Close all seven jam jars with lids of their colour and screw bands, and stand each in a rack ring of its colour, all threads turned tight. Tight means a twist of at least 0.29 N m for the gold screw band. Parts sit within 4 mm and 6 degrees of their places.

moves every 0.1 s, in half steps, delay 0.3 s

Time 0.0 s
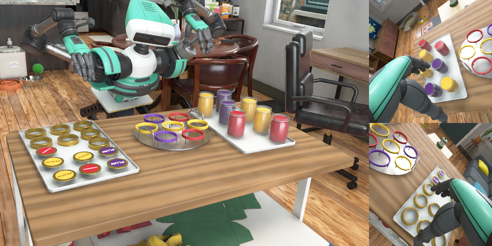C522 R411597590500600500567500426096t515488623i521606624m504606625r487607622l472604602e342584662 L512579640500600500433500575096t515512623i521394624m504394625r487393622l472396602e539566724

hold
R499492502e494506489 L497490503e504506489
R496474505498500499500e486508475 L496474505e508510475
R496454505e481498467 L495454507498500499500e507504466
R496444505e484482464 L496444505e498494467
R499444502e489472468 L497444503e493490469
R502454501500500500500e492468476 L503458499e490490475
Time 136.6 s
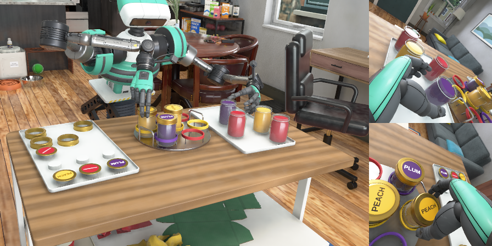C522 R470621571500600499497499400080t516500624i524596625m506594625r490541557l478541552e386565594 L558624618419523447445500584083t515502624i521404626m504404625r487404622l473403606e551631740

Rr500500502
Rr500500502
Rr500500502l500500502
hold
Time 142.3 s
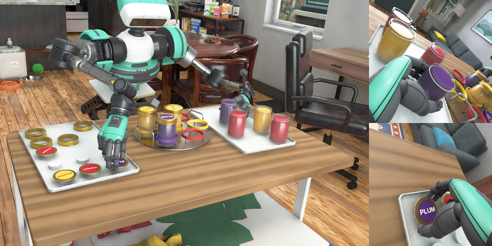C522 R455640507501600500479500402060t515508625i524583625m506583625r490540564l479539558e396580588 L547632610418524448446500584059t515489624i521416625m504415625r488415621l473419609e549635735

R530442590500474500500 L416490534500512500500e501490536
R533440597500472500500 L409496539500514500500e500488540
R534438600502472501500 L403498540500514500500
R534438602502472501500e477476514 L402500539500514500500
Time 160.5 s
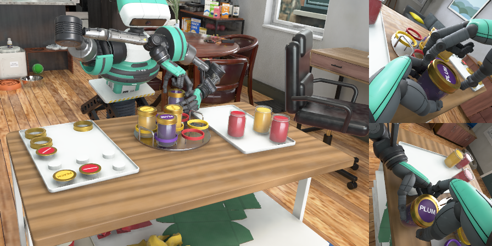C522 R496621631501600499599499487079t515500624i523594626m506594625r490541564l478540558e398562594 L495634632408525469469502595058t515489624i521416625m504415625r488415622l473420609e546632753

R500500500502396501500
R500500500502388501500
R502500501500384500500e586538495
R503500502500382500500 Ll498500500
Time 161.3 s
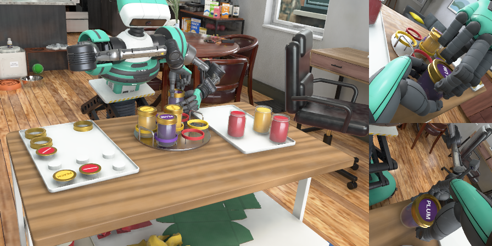C522 R496621631502600501523499597079t515500624i523594626m506594625r490541566l478539559e413583588 L495634632408524469469502595058t515489624i521416625m504415625r488415622l473420609e547632753

R502498501497410501500t500510500i500493500m500492500e571492533
R500500500497442501500t500513500i500489500m500488500e542484524
R498500499497472501500t500506500i500489500m500489500
Rt500505501i500501500m500501500r500500499
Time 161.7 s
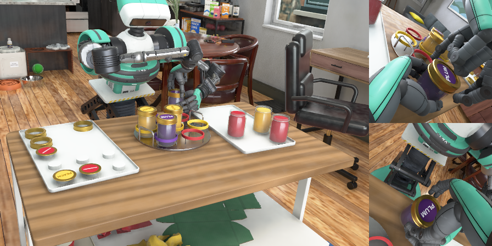C522 R496621631501600503446498584078t515500624i523593626m506594625r490541566l478539559e434584594 L495634632408525469469502595058t515489624i521416625m504415625r488415622l473420609e547632753

Rt500512500i500500501m500499499r500500497l501501498
Rt500519499i500497500m500497499
Ri500494500m500494499r500500497l501501497
Rt501517499i500492499m500492499r500500497
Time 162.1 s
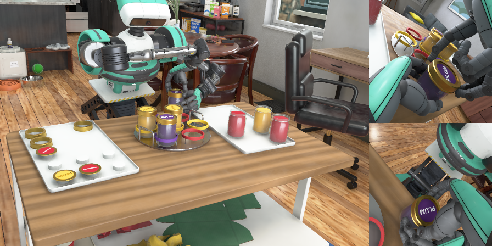C522 R496621631500600503425498566067t515504624i523586626m506586626r490541566l478539559e439583597 L495634632408525469469502595058t515489624i521416625m504415625r488415622l473420609e546632753

Rr500500497l500500498
R499500502500510500500t501523498i499490500m500489499r500500497l500500498
R500498500500532500500t501524498i499490500r500500497l500500498
R500498500500564500500t502525497l500501498e457496478
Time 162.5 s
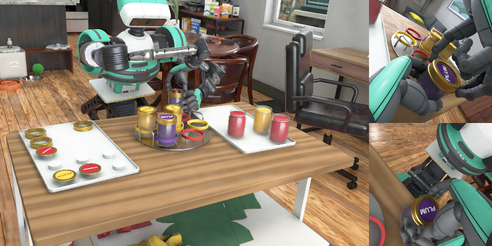C522 R496621631500600502425499566065t515507624i524587625m506587625r490541562l479540556e439583597 L495634632408525469469502595058t515489624i521416625m504415625r488415622l473420609e546632753

R500500500500594500500i499489500r500501497l500501498
R499500502500614500500e400494463
R497500501501624498500l500501498 Lr500507499l500500501
R498500499501626498500r499501498e382482477
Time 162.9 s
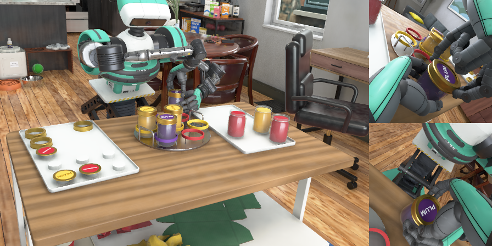C522 R497621631501600502448499586064t515508624i524587625m506587625r490541559l479541553e435583595 L495634632408524469469502595059t515489624i521416625m504415625r488415622l473420609e546632753

R500500500501624498500
R499500502501620498500e400464500
R499500502501612498500
R499500502501606498500e439446518
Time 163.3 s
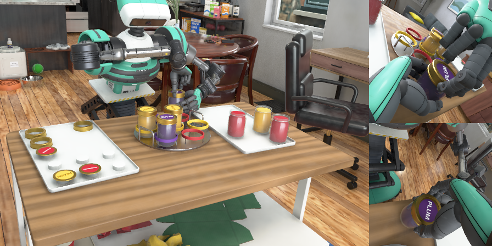C522 R496621631501600501530499595064t515508624i524588626m506588625r490542556l478542551e414581589 L495634632408524469469502595059t515489624i521416625m504415625r488415622l473419609e546632753

R501500503500600500500
R501500503500596500500
R502500501500594500500
R502500501500594500500
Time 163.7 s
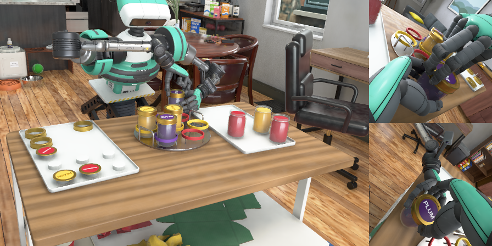C522 R496622631502600500588498547064t515508624i524588626m506588625r490542556l478542551e397573590 L495634632408524469469502595058t515489624i521416625m504415625r488415622l473419609e546632753

R502500501500596500500t504523498i498488500r500501500e548456518
R502500501500600500500
R503500499499606502500e589444535
R502500501497592501500
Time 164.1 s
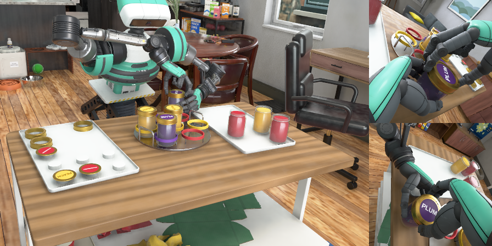C522 R496622631502600500599498484064t514508624i524588626m506588625r490542556l478542551e396561595 L495634632408524469469502595059t515489624i521416625m504415625r488415622l473419609e547633753

R502498501497568501500
R501498498499544502500
R501498498499530502500
R500498500499524502500t501524497
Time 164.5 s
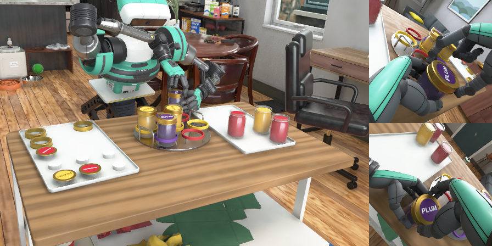C522 R496622631501600499569498427064t516508625i523588626m506587625r490543556l478542551e411551600 L495634632408524469469502595059t515489624i521416625m504415625r488415621l473419609e546632753

R500498500500522500500
R500500500500522500500e521488516
R500500500500522500500
R500498500500524500500
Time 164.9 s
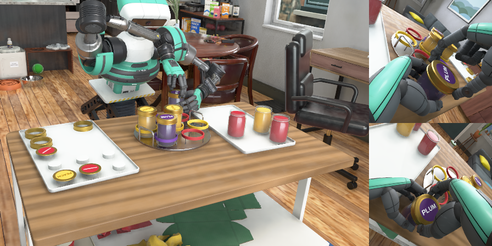C522 R496622631500600499552499414064t516508624i523587626m506587625r490543556l478542551e418549604 L495634632408524469469502595059t515489624i521416625m504415625r488415621l473419609e546632753

R498500499500524500500
R499500497500520500500
R498500499500514500500t508524497m499488498
R500500500500500500500 L500498500500500500500
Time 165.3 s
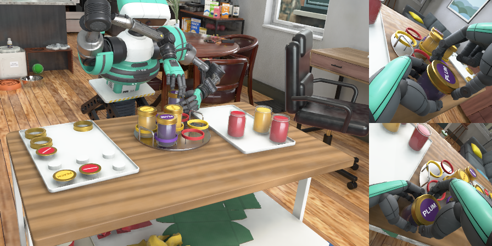C522 R497622632500600499538499408064t512508624i524587626m507588625r490543556l478542551e422547606 L495634632408524470469502595059t515489624i521416625m504415625r488415621l473419609e546632753

hold
Rt510525497
hold
hold
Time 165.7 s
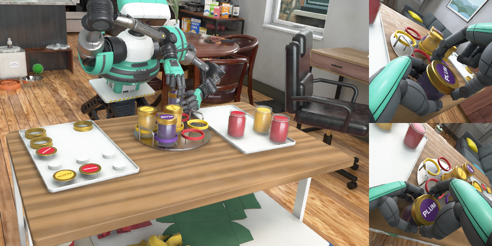C522 R497622632500600499534499406064t512508624i524587626m507587625r490543556l478542551e424547607 L495634632407525471471502596059t514489624i521416625m504415625r487415621l473419610e546633752

L500498500500500500500
hold
hold
Lt503460489l499500500
hold
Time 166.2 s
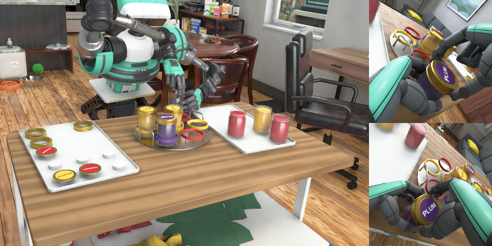C522 R497622631500600499535499406064t514508624i524587626m507587625r490543556l478542551e424547607 L495633632407524472472501596059t514489624i521416625m504415625r487415621l473419610e546633752

Rt509525497 L500498500500500500500
hold
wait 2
Lt502475496i500513499m500509499r500504500
Lt500496500i500502500m500502500r500501500
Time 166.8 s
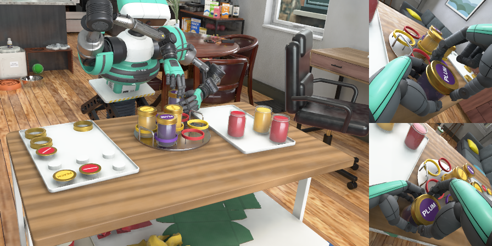C522 R497622631500600499535499406064t514508624i524587626m506587625r490543556l478542551e424547607 L495633632407524473473501596059t514489624i521416625m504415625r487415622l472419610e546633751

L499500502t500501500i500499500m500499500r500499500l500499500
Lt500501500i500498500m500499500r500498500l500498500
Lt501501500i500498500m500498500r500498500
Rt501525497m500491499 Lt501502500i500497500m500497500r500497500l500497500
Lt501508500i500493500m500492500r500493500l501496500
